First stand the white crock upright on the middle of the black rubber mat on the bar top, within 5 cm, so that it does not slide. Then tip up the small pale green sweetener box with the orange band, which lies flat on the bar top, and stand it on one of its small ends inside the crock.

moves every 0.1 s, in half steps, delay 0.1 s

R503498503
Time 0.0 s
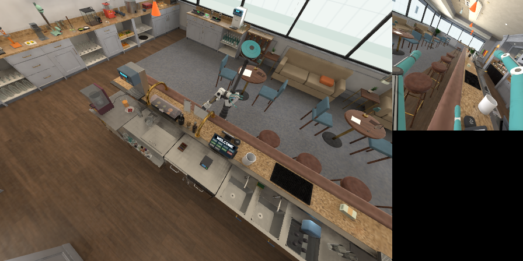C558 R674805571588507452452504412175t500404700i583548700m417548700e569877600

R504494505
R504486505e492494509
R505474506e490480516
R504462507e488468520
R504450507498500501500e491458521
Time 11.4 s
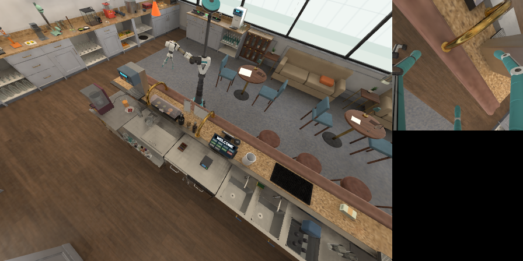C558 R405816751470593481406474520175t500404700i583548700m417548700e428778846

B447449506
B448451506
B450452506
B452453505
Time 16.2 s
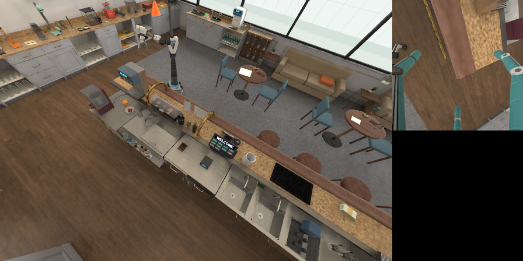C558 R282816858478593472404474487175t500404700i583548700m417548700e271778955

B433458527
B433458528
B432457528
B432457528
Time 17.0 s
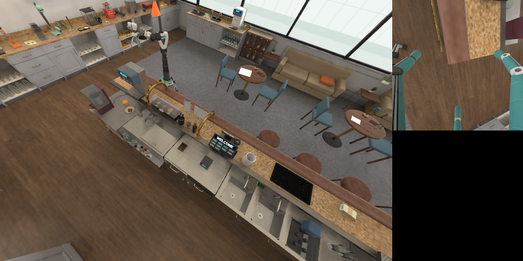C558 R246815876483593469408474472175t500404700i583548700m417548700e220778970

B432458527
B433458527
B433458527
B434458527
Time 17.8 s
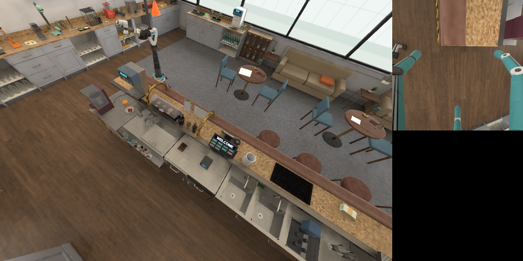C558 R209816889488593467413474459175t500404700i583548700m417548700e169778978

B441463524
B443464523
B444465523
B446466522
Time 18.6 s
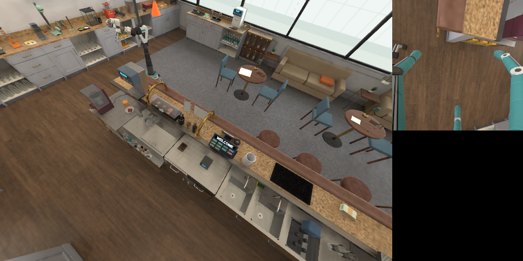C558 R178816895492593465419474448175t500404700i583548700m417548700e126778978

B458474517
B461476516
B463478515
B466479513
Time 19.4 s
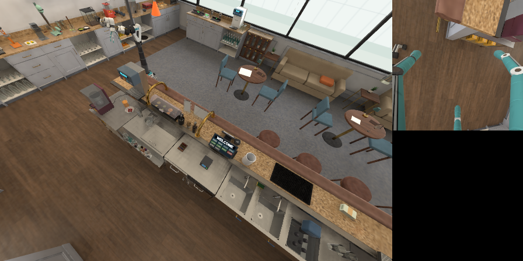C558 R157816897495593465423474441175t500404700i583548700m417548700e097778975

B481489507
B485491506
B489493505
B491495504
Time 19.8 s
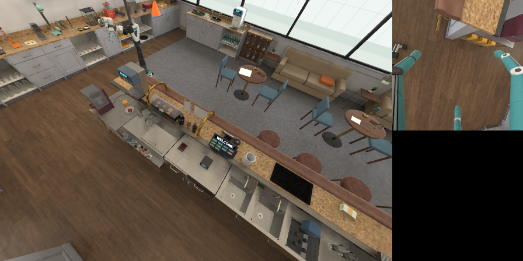C558 R152815897496593465425474440175t500404700i583548700m417548700e090778974

B494497502
hold
hold
hold
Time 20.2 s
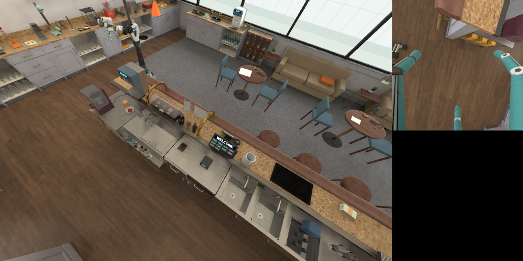C558 R150815898496593465425474439175t500404700i583548700m417548700e088778974

hold
B499498500
B499496501
B498492502
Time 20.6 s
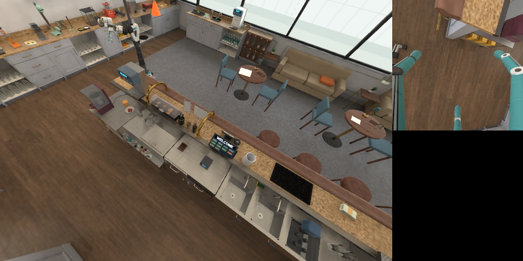C558 R151815898496593465425474439175t500404700i583548700m417548700e087778974

B497489502
B495486503
B494484503
B494481504
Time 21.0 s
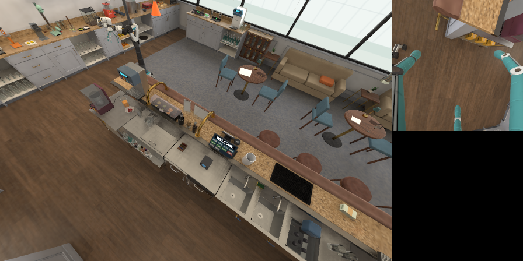C558 R148815894496593465425474439175t500404700i583548700m417548700e085778971

B493478504
B492476505
B491473506
B491470507
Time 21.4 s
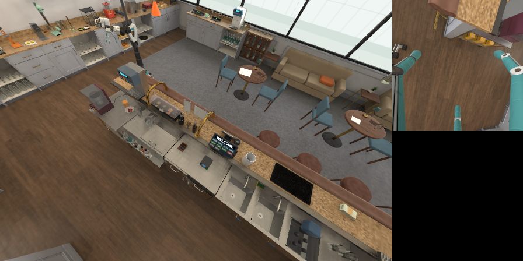C558 R142816888496593465426474438175t500404700i583548700m417548700e078778964

B490467507
B489464507
B488461508
B487459508
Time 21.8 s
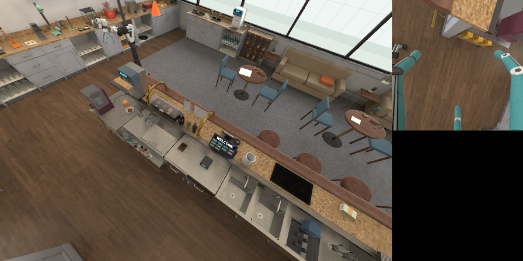C558 R134815879497593465427474437175t500404700i583548700m417548700e069778954

B486457509
B485455509
B485453510
B485450510
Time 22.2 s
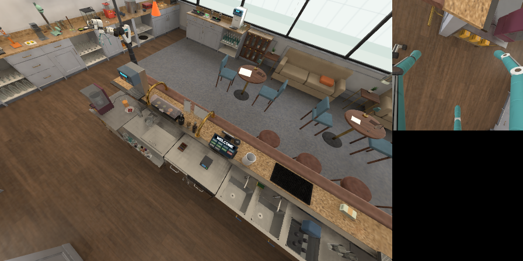C558 R123815866498593465429474435175t500404700i583548700m417548700e056778940

B484448511
B483446511
B482444512
B482442512
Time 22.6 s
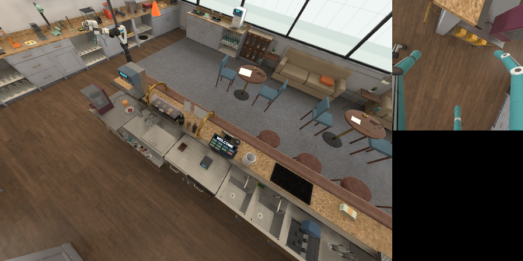C558 R111816851499593465431474432175t500404700i583548700m417548700e042778923

B481441512
B481440512
B481438513
B481436513
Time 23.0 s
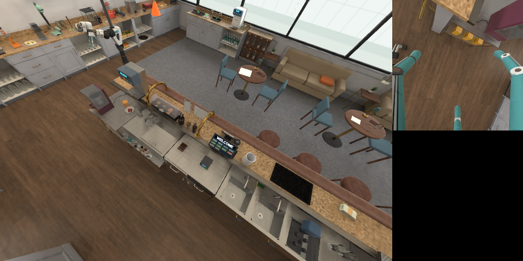C558 R097816833500593465433474430175t500404700i583548700m417548700e026778904

B480435513
B479434513
B479433514
B479432514
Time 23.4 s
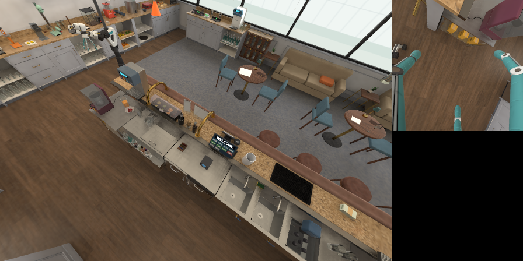C558 R083816814502593465436474428175t500404700i583548700m417548700e010778881

B479432514
B479431514
B479431515
B478430515
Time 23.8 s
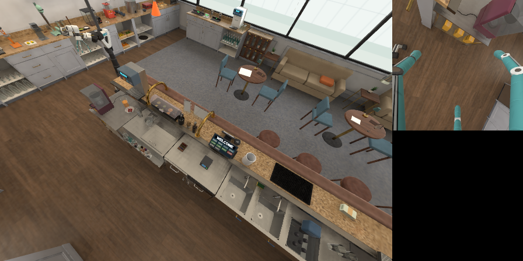C558 R069815792503593465439474425175t500404700i583548700m417548700e000778857

B478430514
B478430514
B479430514
B478430515
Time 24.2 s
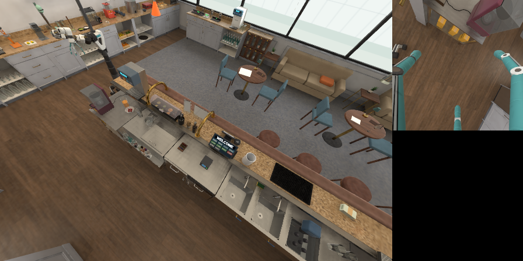C558 R056816770505593465442474423175t500404700i583548700m417548700e000778831

B478430514
B478431514
B479432514
B479432514
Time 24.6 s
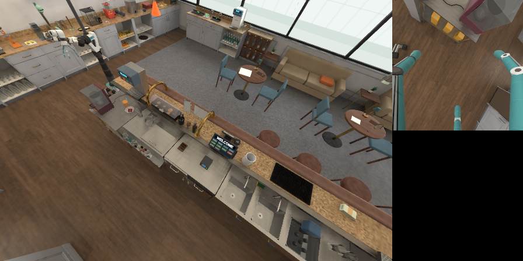C558 R043816747506593465445474420175t500404700i583548700m417548700e000778805

B480433514
B480434514
B480435514
B480436513
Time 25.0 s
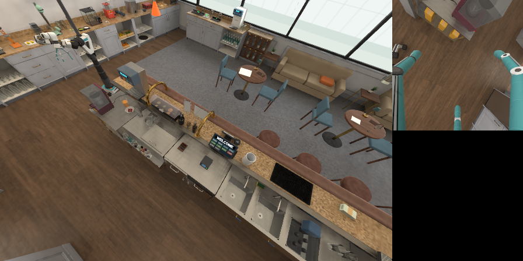C558 R033816724507594465449474418175t500404700i583548700m417548700e000778779

B480437513
B481439512
B481440512
B482442512
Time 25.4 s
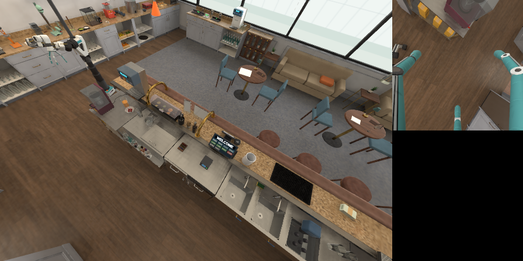C558 R023816703509594466452474416175t500404700i583548700m417548700e000778754

B482444512
B483446511
B484447511
B484449510
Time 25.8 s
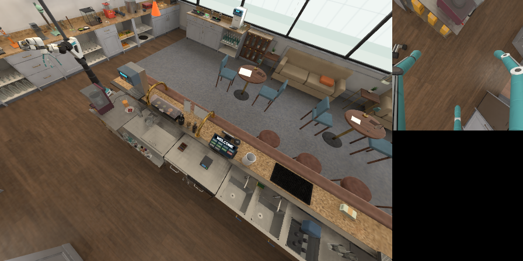C558 R016816684510594466455474415175t500404700i583548700m417548700e000778732

B485452510
B485454510
B486456509
B487458508
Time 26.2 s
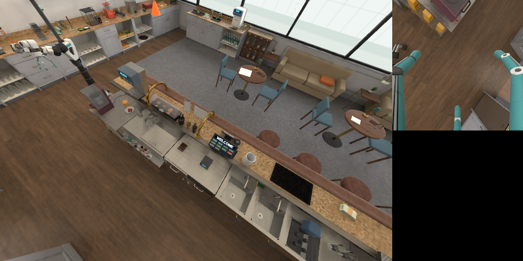C558 R010816667511594466457474414175t500404700i583548700m417548700e000778712

B488461508
B489464508
B489467507
B490469506
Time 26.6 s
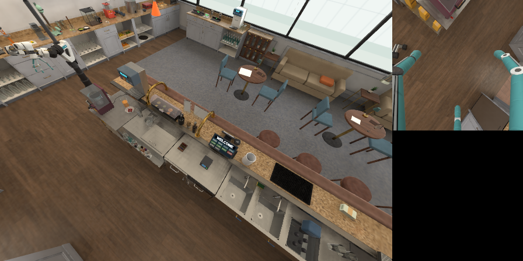C558 R005816653512594467459474413175t500404700i583548700m417548700e000778696

B491471506
B492474505
B493477505
B493480504
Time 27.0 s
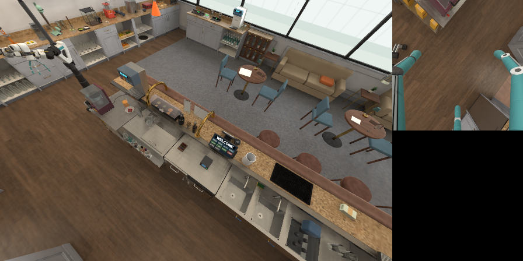C558 R002816643512594467460474412175t500404700i583548700m417548700e000778684

B494483504
B495486503
B497489502
B498492501
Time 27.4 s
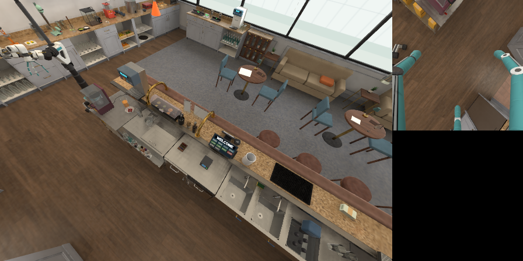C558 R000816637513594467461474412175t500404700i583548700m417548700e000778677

B498495501
hold
B499498501
B499495503
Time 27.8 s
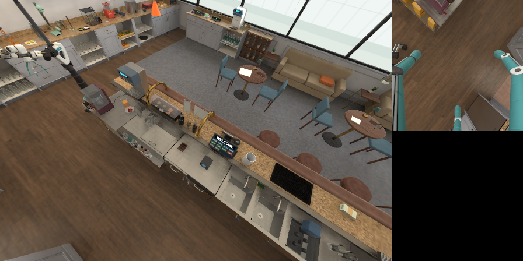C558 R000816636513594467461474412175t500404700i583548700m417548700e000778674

B497491505
B495487507
B493483508
B492480510
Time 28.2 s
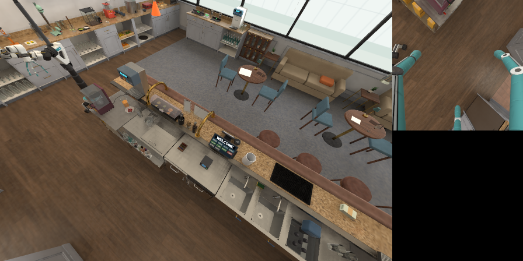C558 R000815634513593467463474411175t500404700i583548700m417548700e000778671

B490476513
B489473515
B488470517
B487467518
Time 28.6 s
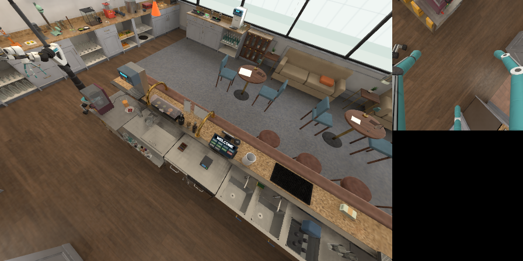C558 R001815625514593468466474410175t500404700i583548700m417548700e000779660

B485463520
B484459521
B483456523
B482453525
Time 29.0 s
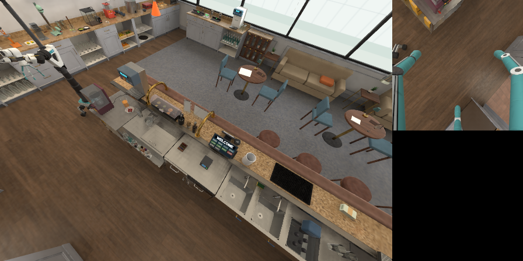C558 R002815613516593468471474408175t500404700i583548700m417548700e000778644

B481450527
B480448528
B479445529
B478443530
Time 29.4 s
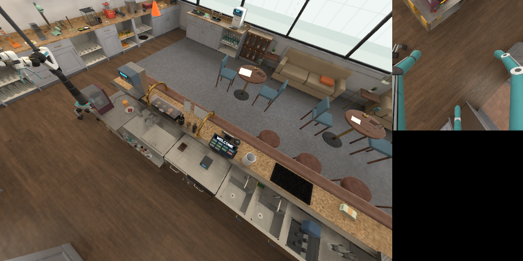C558 R005816598518593470479474406175t500404700i583548700m417548700e000779621

B477441531
B477439533
B476437534
B476435534
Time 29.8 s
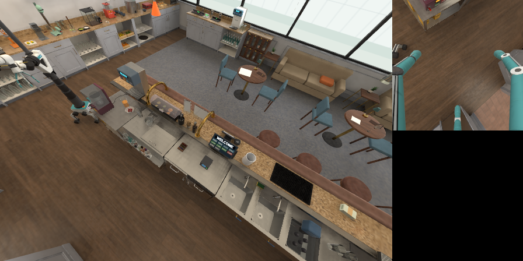C558 R010815580521593471487474404175t500404700i583548700m417548700e000778595

B475434535
B475433536
B474432536
B474432536
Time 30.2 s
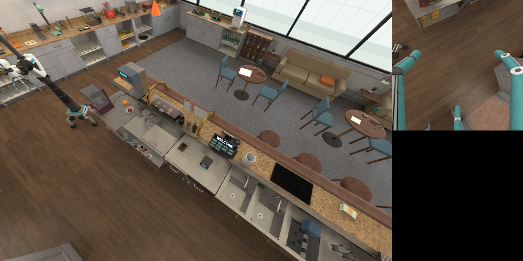C558 R018816560524593474497474404175t500404700i583548700m417548700e000778566

B474431537
B474431537
B474430537
B474430537
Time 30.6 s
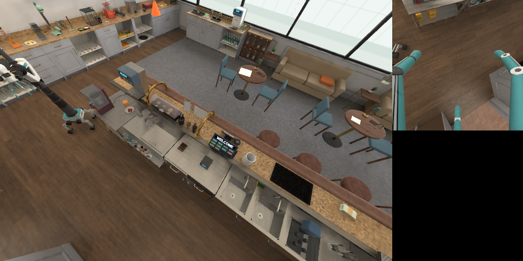C558 R027815541527593476507474404175t500404700i583548700m417548700e000778536

B474431537
B474432536
B474433536
B475433536
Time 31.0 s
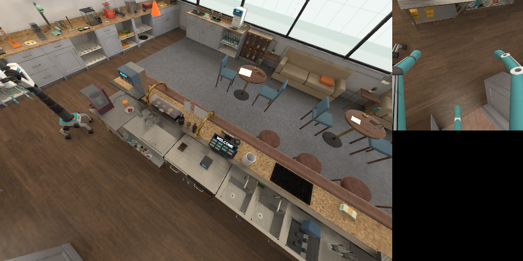C558 R039816523529594479517474405175t500404700i583548700m417548700e000778508

B475434535
B476436534
B476438533
B477439532
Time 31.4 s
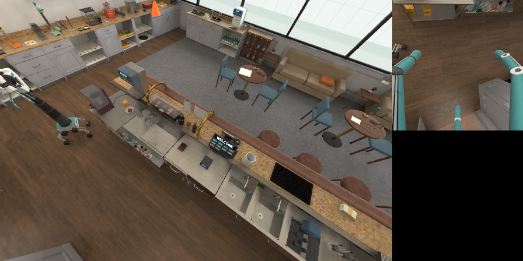C558 R052816507531594482527474407175t500404700i583548700m417548700e000778482

B478441531
B479444530
B479446529
B480448528
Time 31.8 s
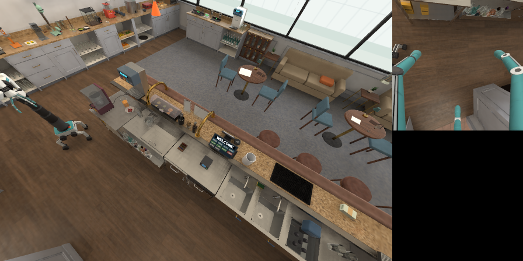C558 R065816494532594485535474410175t500404700i583548700m417548700e000778460

B481451526
B482454524
B483457523
B485460522
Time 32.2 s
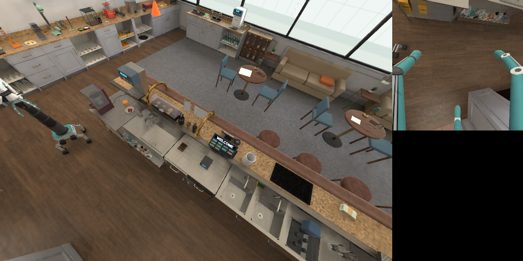C558 R077816484533594488541474413175t500404700i583548700m417548700e000778442

B486464520
B487467517
B488471516
B490474514
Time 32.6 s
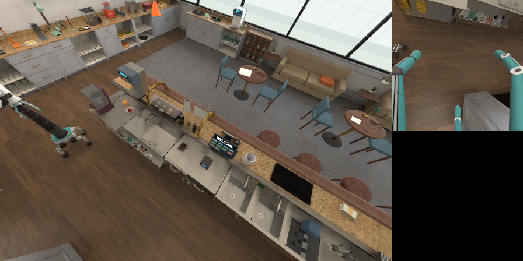C558 R086816477534594489546474415175t500404700i583548700m417548700e000778430

B491477512
B492481510
B493485508
B495489506
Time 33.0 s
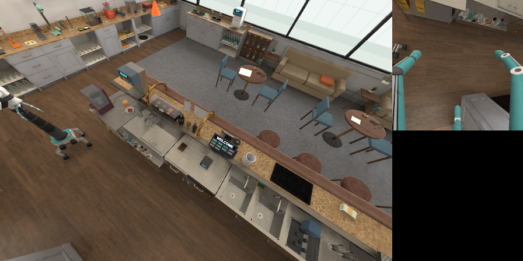C558 R091816473534594491549474417175t500404700i583548700m417548700e005778423

B497492504
hold
hold
hold
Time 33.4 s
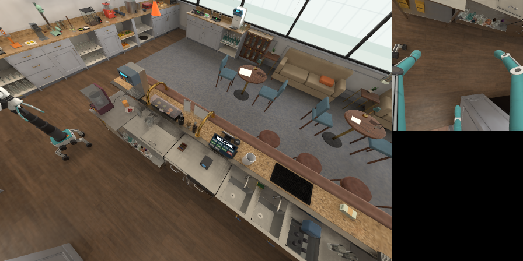C558 R093816472534594491550474417175t500404700i583548700m417548700e008778420

hold
hold
hold
hold
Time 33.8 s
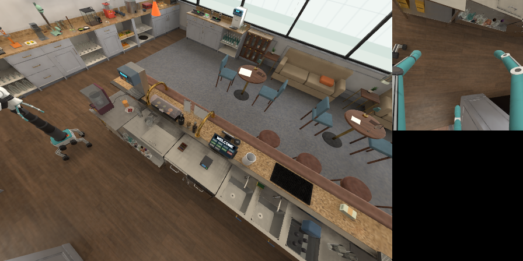C558 R093815472534593491549474417175t500404700i583548700m417548700e008778420

B500499500
B500495501
B501490502
B501485503
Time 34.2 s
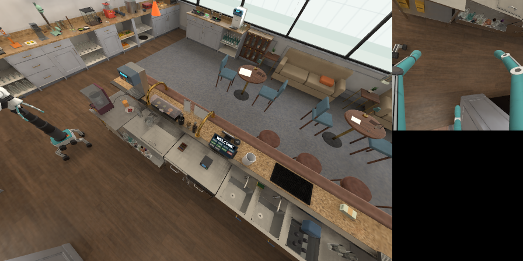C558 R093815472534593491550474417175t500404700i583548700m417548700e009778420

B501480503
B501475504
B501470505
B502466506
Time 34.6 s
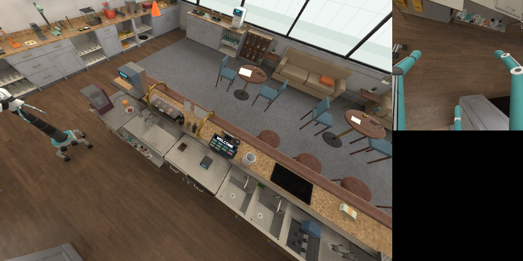C558 R101815468535593491550474418175t500404700i583548700m417548700e016779415

B502462507
B503458507
B502455508
B503451508
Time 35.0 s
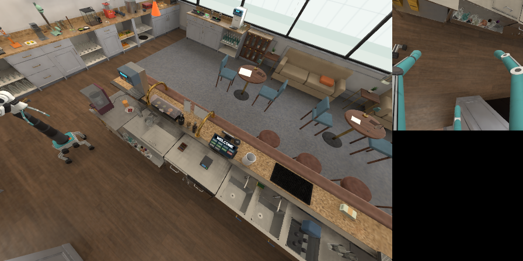C558 R114815460535593492552474419175t500404700i583548700m417548700e029779407

B503448509
B503444510
B503442510
B504439510
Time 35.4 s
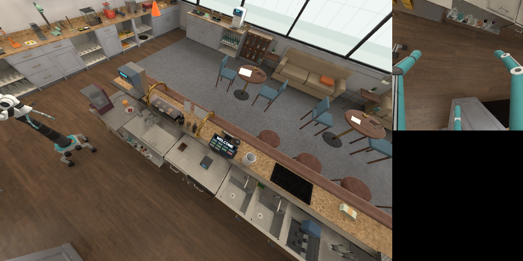C558 R132815450535593493554474420175t500404700i583548700m417548700e048779395

B504437511
B504435512
B504434512
B504433511
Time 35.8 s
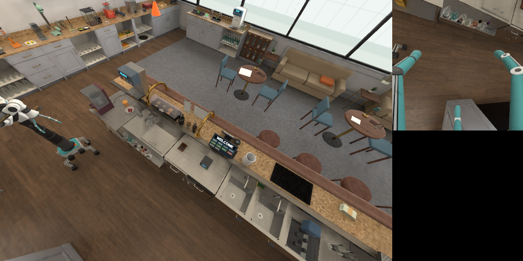C558 R154816439535593494557474422175t500404700i583548700m417548700e072778381

B504433511
B504433512
B504433512
B504433512
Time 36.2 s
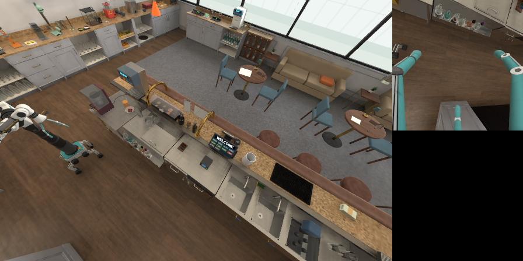C558 R178816428535594495559474424175t500404700i583548700m417548700e097778368

B504433511
B504434511
B503436511
B503438511
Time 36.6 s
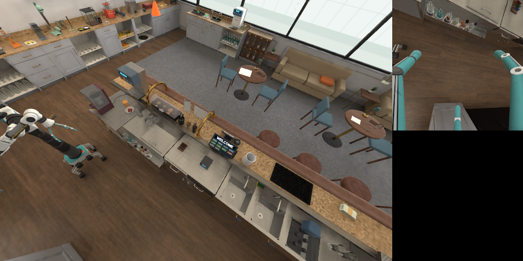C558 R202816417535594496562474426175t500404700i583548700m417548700e123778355

B503441510
B504443510
B504446509
B503449509
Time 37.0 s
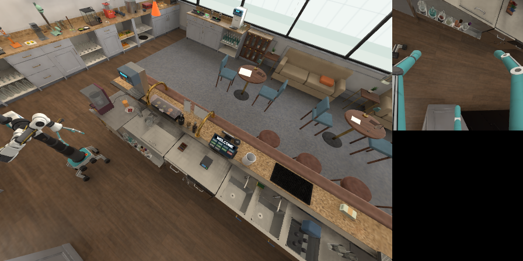C558 R223816409535594497564474428175t500404700i583548700m417548700e147778344

B502453508
B502456508
B502460507
B502464506
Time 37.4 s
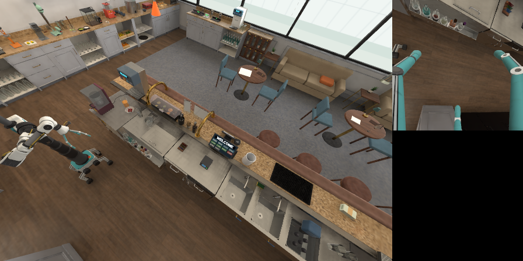C558 R240816403535594498566474429175t500404700i583548700m417548700e166778336

B502468505
B502473505
B501478504
B501483503
